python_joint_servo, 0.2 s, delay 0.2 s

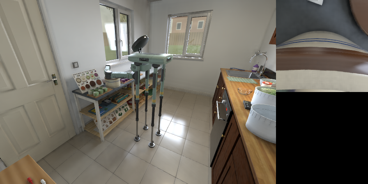R joints -52 95 85 102 88 92 111, 748 16 842, 8 3 -100, 33 -94 0, 52. Torso joints 604. Base. Camera -628 1330 1467, 47 -78 -41, -86 -52 -1
arm.servo_j([-0.914, 1.661, 1.480, 1.784, 1.543, 1.612, 1.929])
arm.gripper.move(0.052)
torso.move(0.604)
base.move(0.000, 0.000, 0.000)

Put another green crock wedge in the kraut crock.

arm.servo_j([-0.913, 1.667, 1.479, 1.788, 1.545, 1.613, 1.925])
arm.gripper.move(0.067)
